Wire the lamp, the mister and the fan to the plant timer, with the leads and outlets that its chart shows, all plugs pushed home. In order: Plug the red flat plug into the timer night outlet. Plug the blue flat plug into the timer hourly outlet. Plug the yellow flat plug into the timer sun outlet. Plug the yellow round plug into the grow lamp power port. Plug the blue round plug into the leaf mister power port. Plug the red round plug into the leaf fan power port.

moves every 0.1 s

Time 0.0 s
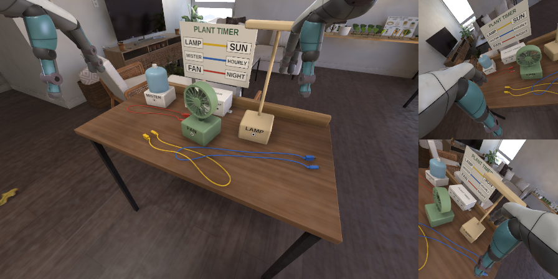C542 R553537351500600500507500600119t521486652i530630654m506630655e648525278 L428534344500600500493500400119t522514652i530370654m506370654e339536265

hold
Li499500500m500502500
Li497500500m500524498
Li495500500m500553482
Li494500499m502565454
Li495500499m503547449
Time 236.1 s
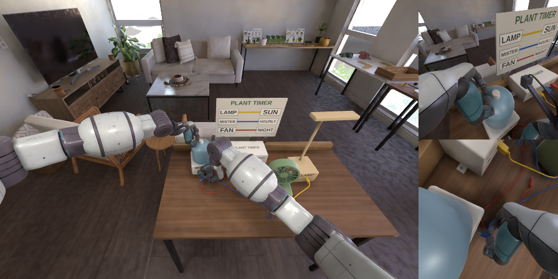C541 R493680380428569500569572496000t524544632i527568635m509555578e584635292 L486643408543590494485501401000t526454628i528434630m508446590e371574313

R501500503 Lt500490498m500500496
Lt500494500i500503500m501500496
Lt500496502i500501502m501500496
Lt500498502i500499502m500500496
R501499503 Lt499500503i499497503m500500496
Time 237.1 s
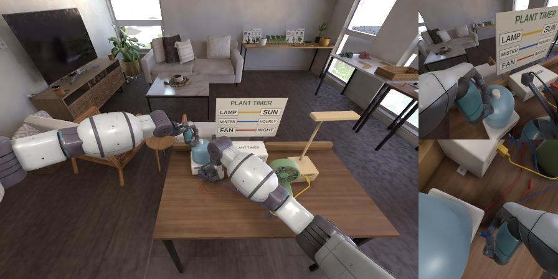C541 R493679380428570501569572496000t524544632i527568635m509555578e584634292 L486643408543590494485501401000t525453628i529434630m509445581e371574313

Lm500500503
R500500504498500500500 Lt499503504i499496504m500500501
R499500506496499500500 Lt499502504i499497504m500500499
R499500507496499500500
L504513500m500499498
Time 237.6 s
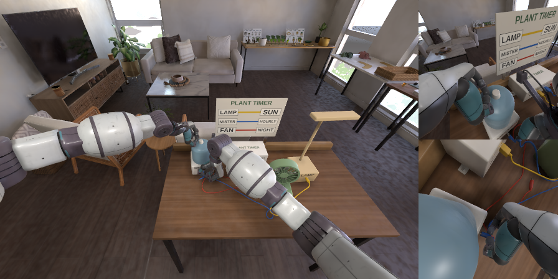C541 R493679381428570497570572494000t524544632i527568635m509555578e582633294 L486643408543590494485501401000t525453628i528434631m509445582e371574313

R500501505 Lt499503504i499496504
R500500506 Li499495504m500500501
R500500506 Lt499504504m500501502
R501501506 Li499494504m500501504
R500501506 Lm500501504
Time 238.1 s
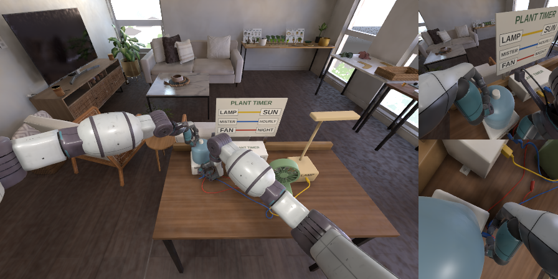C541 R493679382428570497570572494000t523544632i527568635m509555578e581633295 L486643408543590494485501401000t525453628i528433631m509446584e371574313

R500501506 Lm500500504
Li498496504
Lt500503504m500500499
Li499497503m500500497
hold
Lm500500498
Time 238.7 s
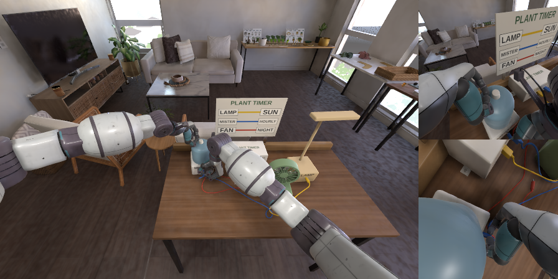C541 R493679383428570497570572494000t523544632i527568635m509555578e581633296 L486643408543590494485501401000t525453629i528433631m509446584e371574313

R500501505
R500501507
R500501508
R500501508 Li499496504
R500501508
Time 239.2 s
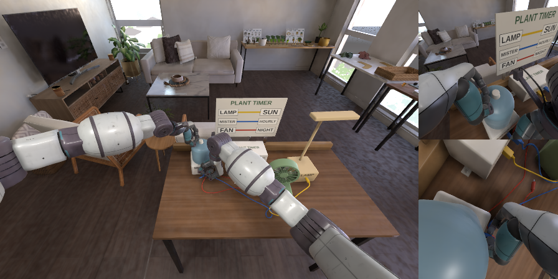C541 R493679384428570497570572494000t522544632i527568635m509555578e581632296 L486643408543590494485501401000t525453629i528433631m509446584e371574313

R499501509
R499502507 Lt500504504m500500501
hold
Lm500500502
Li499495504m500500502
Lm500500502
R500501504 Lt500505504m500500502
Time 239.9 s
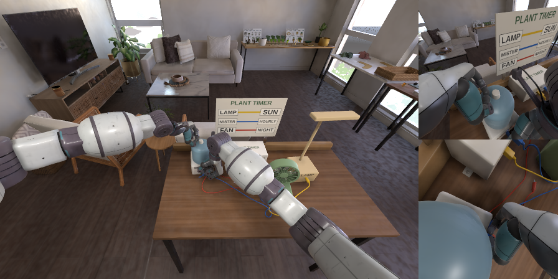C541 R493679385428570497570572494000t522544632i527568635m509555578e580632297 L486643408543590494485501401000t525453629i528433631m509446586e371574313

R500500502 Lm500500502
R500500501
R501501499
hold
Lt499503503i499496503m500500499
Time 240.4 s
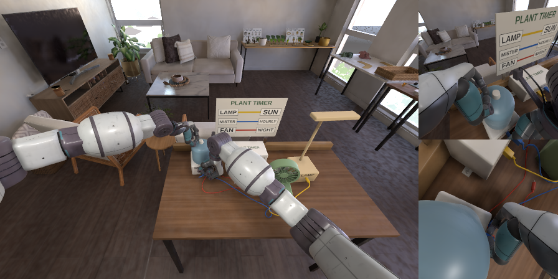C541 R493679384428569497570572494000t524544632i527568635m509555578e581632296 L486643408543590494485501401000t525453629i528433631m509446588e371574313

R500501500 Li499497503m500500498
Lt499502503m500500497
Rt503519491 Lm500500497
R500501501t502514493i503487492m500500503 Lt500503504i499495504m499500500
R500500502t501503498i500500497m500498508 Lt499507504i498491504m500500505
R500500503t501494501i499509500m500500510 Lt499509505i498489504m500500503
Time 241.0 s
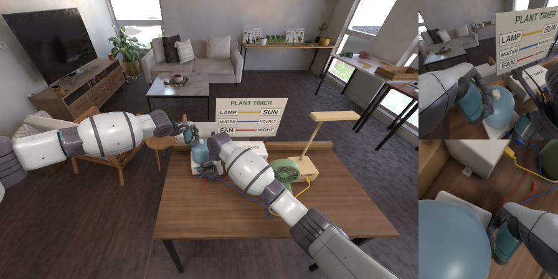C541 R493679384428569497570572494000t524544632i527569635m509555582e580632296 L486643408543590494485501401000t525453628i528432631m509446586e371574313

Rt501492502i499511501m500501509 Lt499510505i498488504m500500503
R501501502t501492502i499510501m500500504 Lt499511506i498489505m500500503
Rt499497500i499504500m500499504 Lt499512507i498491504m500500505
Lt499513508i499493504
Rt500501500i500499500 L503513497t499514508i499495503
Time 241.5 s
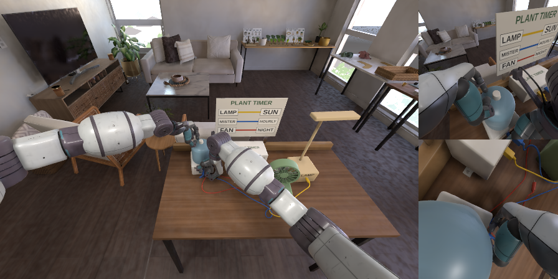C541 R492679384428570497570572494010t524537633i526580635m509554592e580632296 L486643408542590494485501401004t525457629i526419635m509446593e371574313

L503511497t499509506i500499501e501501501
L502508498t500502502i501504498m500500498
R504497500 L502505498t501496500i502510496m500501496
R508491499 L501501499t501491498i502515494
R512485498 L500494500m500500496
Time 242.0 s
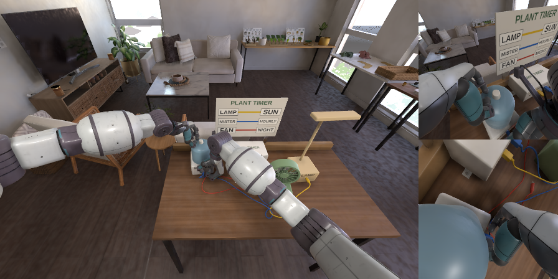C542 R494677383428570497570571494009t524537633i526580635m509554592e582632295 L486642407542591493485500401000t525456629i527427632m509447590e370573312

R515481496e516494499 L498488501t501495500i501505499m500500496
R517479490501496500500 L496482501t499511505i498490505m500500503
R519479484503491498500 L495481499m500499506
R518480482505487497500 L497486496500499500500
R517480484506484497500 L498492493500498501500
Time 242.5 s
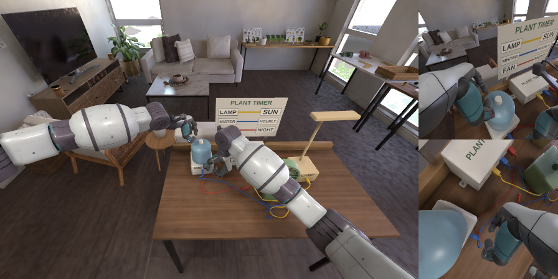C542 R503665378431572494572570505009t524537633i526580635m509554592e593629294 L484634407542591495485501401008t524462633i526422635m509446593e368569311

R517481485506482497500 L499496491
R518481486506482496500 L500496491500499501500
R518481487506482496500 L500496490500498501500
R518481487506482497500 L500497490499498502500e497495498
R518481487506482497500 L499497490499498502500
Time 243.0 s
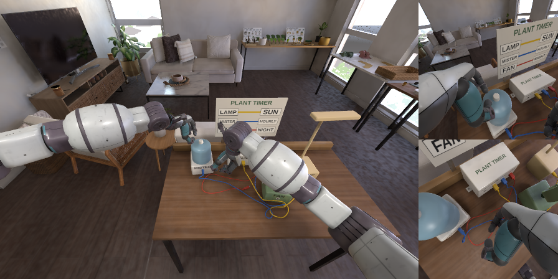C542 R512655370440578482569562536009t524537633i526580635m509554592e606623292 L484631402540591496489501401009t524463634i526421635m509445593e366568309

R519480487506483496500 L499496490
R519481488506483496500e527482497 L500497488499498501500
R519481488506483497500 L500497488500497502500
R520480490506482497500 L502497486500497502500
R520481489506482496500 L504500483499497502500
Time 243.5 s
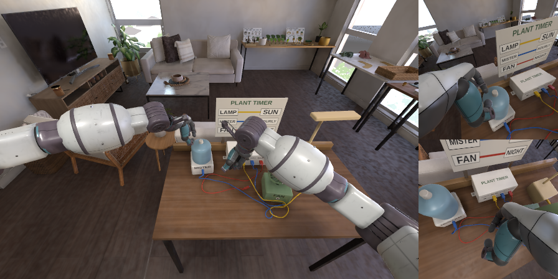C542 R523644364452584475558552563009t524537633i526580635m509554592e620614290 L484629397538593498493501400009t524463634i526421635m509445593e364567308

R521481490507483496500 L505499482499497502500
R521481491507483497500 L505499481500497502500
R522480492506483497500 L506500479500497503500
R522481492506483497500 L507502477500496503500e502500502
R522481492506482497500 L510504476500496503500
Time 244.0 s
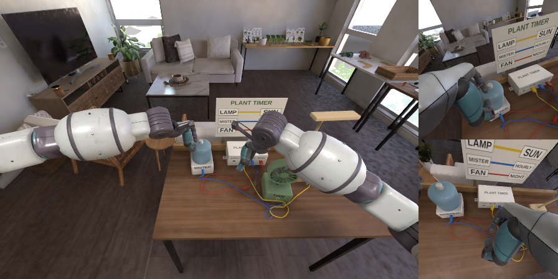C542 R535634359466590473537539584009t524537633i526580635m509554592e633605285 L486628386534594500500501400009t524463634i526421635m509445593e363568307

R523482493507482496500 L512507475499496504500
R524481494507483496500 L516509474499495504500
R524482495506483497500 L519511472500494504500
R524483495506483497500 L523515470500493505500
R525484496507483497500e524477480 L527518470500493506500e529516520
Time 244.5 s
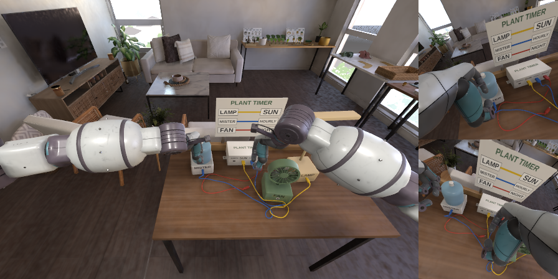C542 R548624356481595476510526596009t524537633i526580635m509554592e646595277 L494632372528596504510501400009t524463634i526421635m509445593e370574311

R526485497507483497500 L533524471499492506500e540520525
R527485498507483497500 L538528473499491507500e549526527
R528487499506483497500 L542533476500490507500e559531528
R529488501507483497500 L545535481500490508500e565532526
R529491503507483497500 L546537487500490508500e569532522
